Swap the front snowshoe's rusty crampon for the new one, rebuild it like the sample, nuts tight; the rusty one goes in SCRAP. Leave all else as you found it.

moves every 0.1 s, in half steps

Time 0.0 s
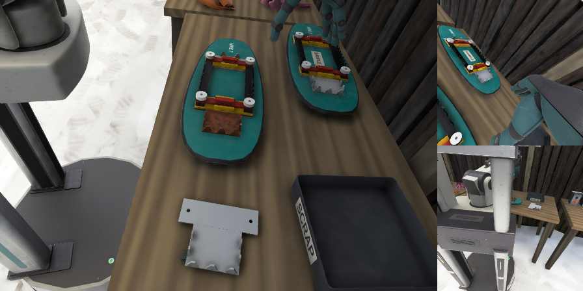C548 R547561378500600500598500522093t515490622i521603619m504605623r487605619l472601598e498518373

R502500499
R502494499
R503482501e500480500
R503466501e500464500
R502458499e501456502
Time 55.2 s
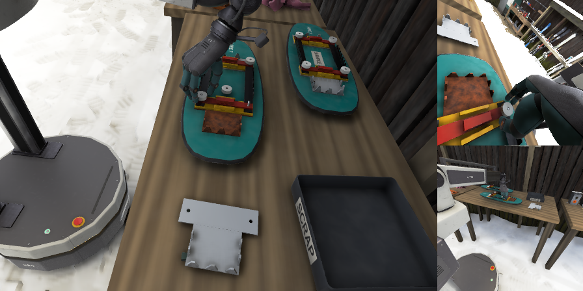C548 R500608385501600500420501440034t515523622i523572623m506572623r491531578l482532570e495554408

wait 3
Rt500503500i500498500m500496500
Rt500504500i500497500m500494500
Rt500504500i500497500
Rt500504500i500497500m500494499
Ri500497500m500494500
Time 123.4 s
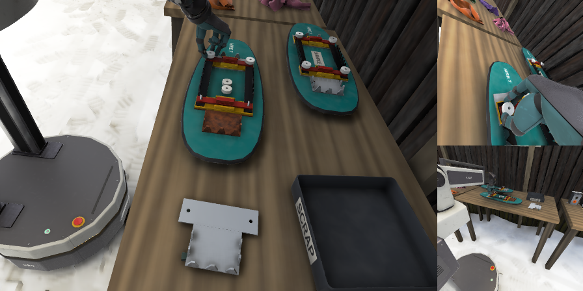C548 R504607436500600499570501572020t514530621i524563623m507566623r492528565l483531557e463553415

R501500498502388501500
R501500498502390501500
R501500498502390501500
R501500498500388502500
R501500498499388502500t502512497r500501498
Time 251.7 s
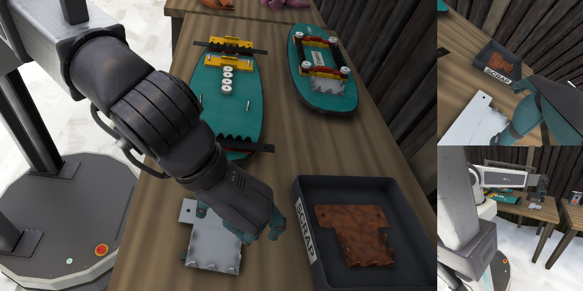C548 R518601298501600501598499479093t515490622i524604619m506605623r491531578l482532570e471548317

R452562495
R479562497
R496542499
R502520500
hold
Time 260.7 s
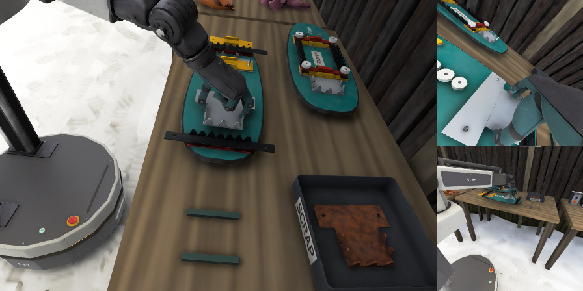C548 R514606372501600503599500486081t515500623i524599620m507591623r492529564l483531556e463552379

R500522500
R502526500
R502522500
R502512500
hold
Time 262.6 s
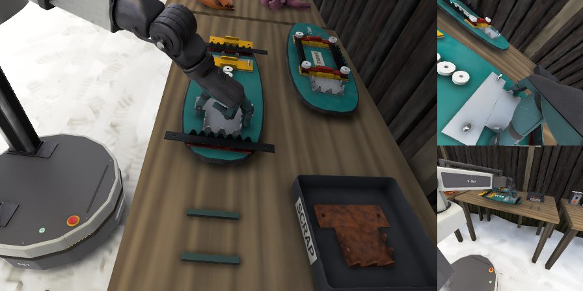C548 R514612371501600503599500486093t515489622i524603619m506608623r492529570l482532561e463557379

Rt500501500m499500500r499502508l500500510
Rm500497500r499501503l500500506
R502494500r499501503l500501505
R502486500r500501503
R500480500
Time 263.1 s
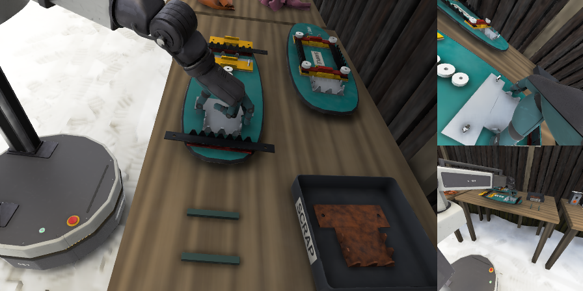C548 R514610372500600503599500486093t515490622i524604619m506605623r491531577l482532569e463556379

R500478500l500501502
R502484500
R502494500
Rl500500501
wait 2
R500482500t500504500i500497501m500496500
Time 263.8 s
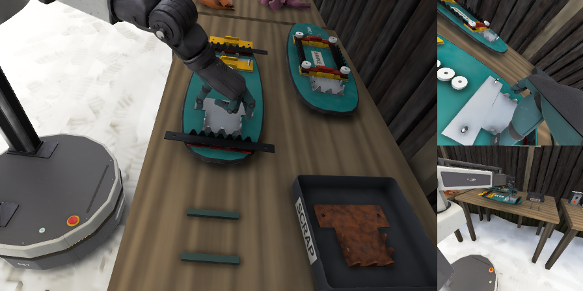C548 R514607372501600503599500486093t515490622i524604619m506605623r492532578l482532570e463553379

R502466508500504500500t500507500i500494502m500492500
R505470548500522500500t500510500i500491503m500490500
R507482591498540500500t500510500i500490502m500489500
R509490619498552500500t500511500i500490502m500489500
R512496629498558500500t500511500i500490501m500489500
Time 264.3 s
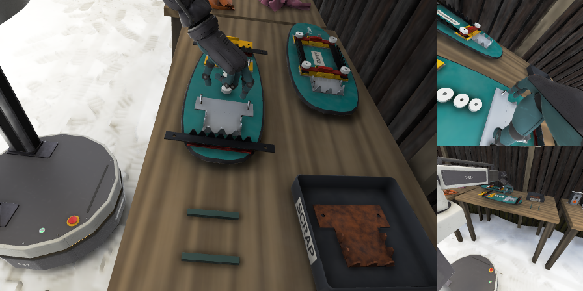C548 R515601389501600502592500461073t516504622i524591622m506591623r492532578l482532570e463547400

R512500631500558500500t499509500i500491501m500495500
R512500631500558500500m500495500
R514500630500560500500t500499500r500500499
R514500628500560502500t501510499i499493500m500491499r500499496l501499498
R514500628500560502500t500497500i500500499m500499500r500500499l501500500
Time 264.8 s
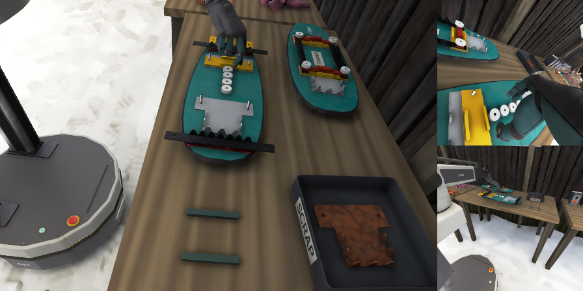C548 R518601425501600500557499418053t515513622i523581623m506581623r492531577l482532570e474547442

R514500630500558502500t499500500i500501500
R514500630502558501500t500497500r500500501l500501502
R513500626503558503500m500501500
R514506620503556503500
R512514604503548503500
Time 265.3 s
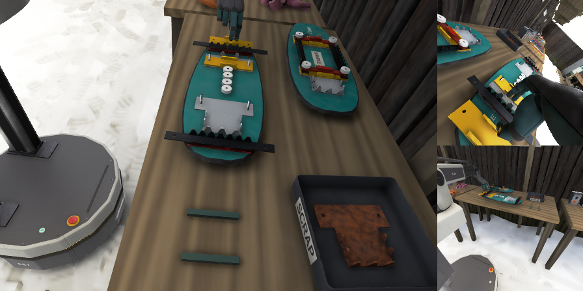C548 R521601461501600499505499400054t515513622i523582623m506582623r492531578l482532570e492548480

R508528562503528503500
R505536519502510501500
R502524500
hold
hold
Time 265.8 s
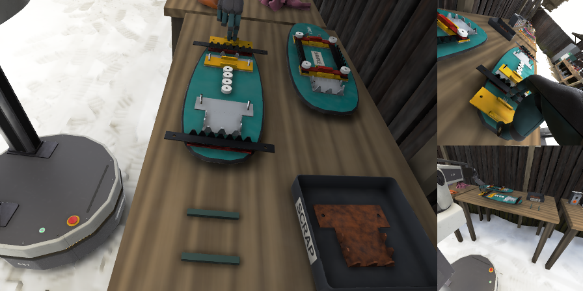C548 R522607469501600500492500400054t515513622i523582623m506582623r492531578l482532571e497553488

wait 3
R499500496
hold
hold
R501500498
hold
R501502498
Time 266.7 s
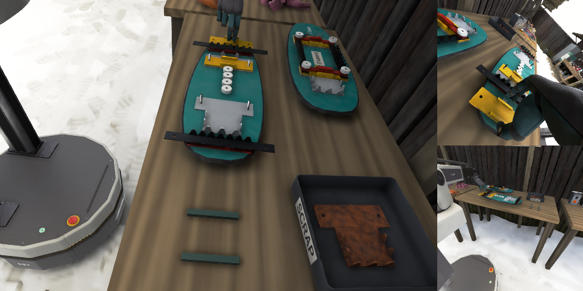C548 R522607469500600500492500400054t515513622i523582623m506582623r492531578l482532571e497553487

R501512498
R501522496
R501524498
R501522498
hold
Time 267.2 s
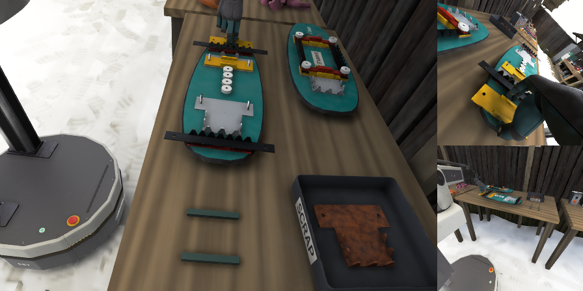C548 R522612469500600500493500400054t515513622i523582623m506582623r492531578l482532571e497557487

R500502498
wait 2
Rt500501500i500502500m500499500
Rt500505500i500499500m500495500
hold
Rm500495500
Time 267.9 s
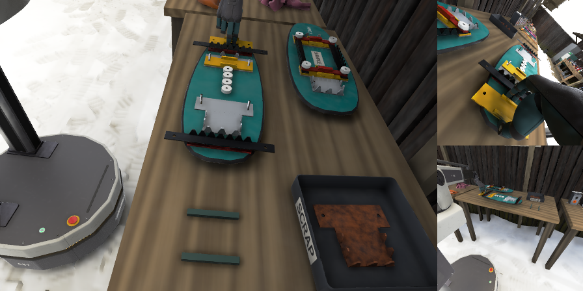C548 R522612469500600500492500400049t515516622i523582623m506578623r492531578l482532571e497557487

Ri500499500m500495500
Ri500498500m500496500
Rt500501500m500496500
Rt500497500m500501500
hold
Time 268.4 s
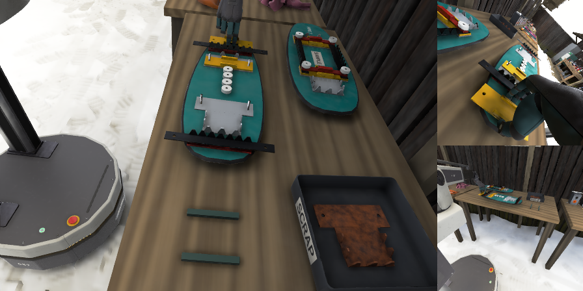C548 R522612469500600500492500400046t515516622i523580623m506575623r492531578l482532571e497557487

Ri500499500
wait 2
Ri500499500
hold
Ri500499500
Ri500499500
hold
Ri500496500
Ri500493500
Ri500492500
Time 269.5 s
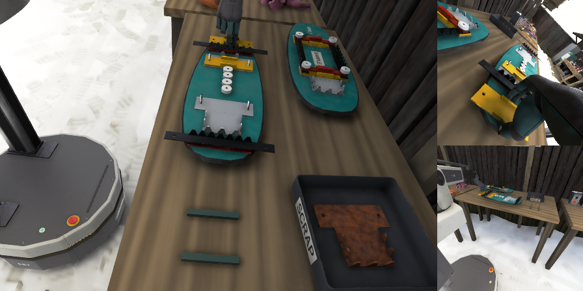C548 R522612469500600500492500400045t515514622i523573623m506576623r492531578l482532571e497557487

Ri500492500
Rt500502500i500496500
Rt500508499i500496499m500497499r500500498l501500499
Rt501512498i500495499m500495499r500499496l501499496
Ri499494499l502499496
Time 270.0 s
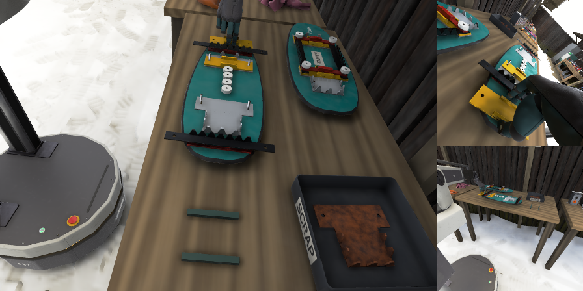C548 R522612469500600500492500400041t515516622i524571623m506573622r492531576l482532568e497557487

Rt501510499i499491499m500496500r500499496l502499496
Rr500499496l502500496
R501494498r500499496l501499496
R501490498t502511498m500498499r500499496l501499496
R500484498r500499496l500499496
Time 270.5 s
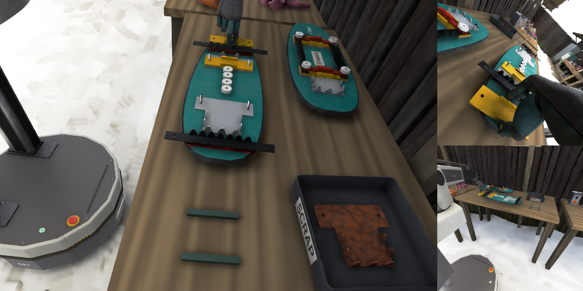C548 R522611469500600500492500400040t515516622i524570624m506572622r492529571l484530561e497557487

R500482498r500499496
R502488500r500499496l500500498
Rr500499496l501501498
R501500498500500502500
R500500498
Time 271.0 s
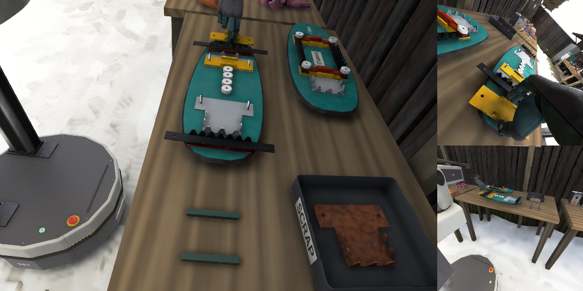C548 R522609469500600500492500400040t515516622i524570624m506572622r492528566l484531557e498554487

Rr500500497l500500499
hold
hold
R501484498
R501468494
R497460470
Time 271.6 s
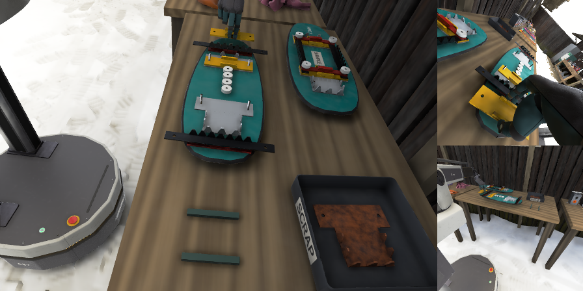C548 R522605469500600500492500400040t515516622i524570624m506572622r492528564l483531556e498551487

R495458442500502500500
R493472411
R490490389t503511498i498491498r499501498
R490498381498502500500
R490500379
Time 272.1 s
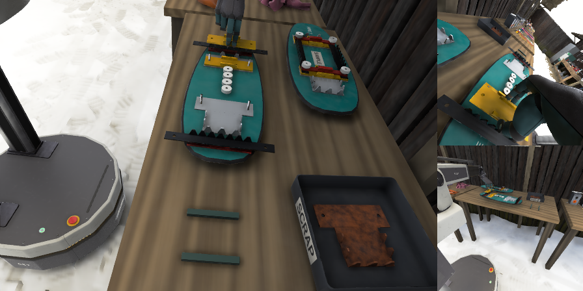C548 R520599444499600500491500400040t516516622i524570623m506572622r492528564l483531556e495546465

R490502379500502498500
R490500379500502498500
R490500379498502499500
R490500379
R492500379498502500500
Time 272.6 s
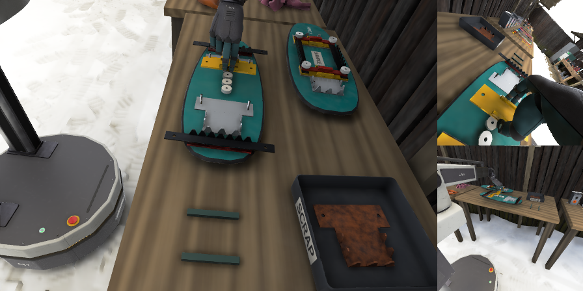C548 R517599407500600500489500401040t516516622i523570623m506572622r492529564l483531556e491546437

R492500381498504500500t500510499
R490502389
R492504405
R496514439
R498524476
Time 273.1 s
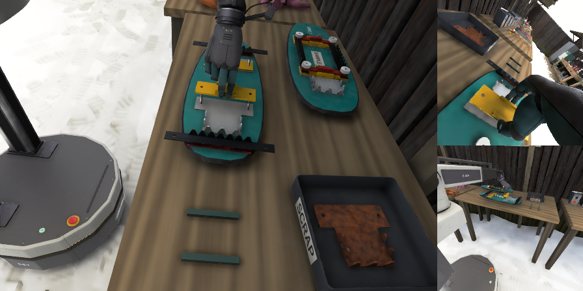C548 R515602384500600499488500401040t515516622i523570623m506572622r492529564l483531556e490548414

R501518494
hold
hold
hold
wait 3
R500500502
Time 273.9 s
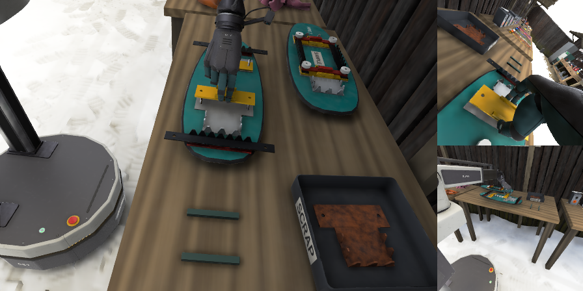C548 R515603384500600499488499401040t515516622i523570623m506572622r492529564l483531556e490550414

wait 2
R501500498
hold
R503500495502498500500
R503500495502496500500
R503500495
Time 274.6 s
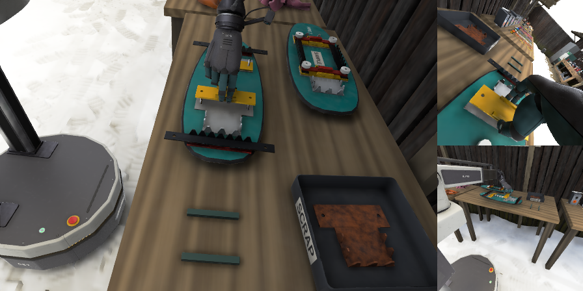C548 R515603383501600500489500401040t515516622i523570623m506572622r492529564l483531556e489550413

R501500498
hold
hold
R500504500500498502500
R500508500
R501508498
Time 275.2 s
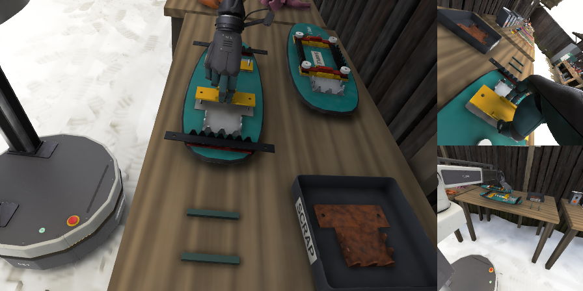C548 R515604383500600500491500400040t515516622i523570623m506572622r492529564l483531556e490550413

R501508498t502511498
R500508500
R500506502
R500506500
R500506498
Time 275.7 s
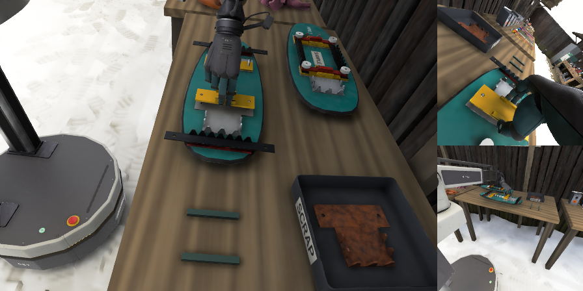C548 R515606384500600500491500400040t516516622i523570623m506572622r492529564l483531556e490552413

hold
R501500498
hold
hold
R500510500
R500520500
